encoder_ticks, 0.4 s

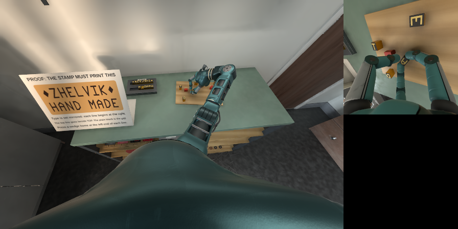R joints 37 51 58 64 -98 119, 598 -195 37, 14 38 -91, -69 -63 -37, 16, tips 0 -10 148, 18 10 152, -15 9 151. Torso joints 501. Base. Camera 97 -7 599, 50 -5 -86, -11 -99 0
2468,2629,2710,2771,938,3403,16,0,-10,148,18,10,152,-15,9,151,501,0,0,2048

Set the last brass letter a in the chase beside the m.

2462,2651,2749,2771,910,3435,2,0,-10,148,5,3,146,-4,2,145,501,0,0,2048
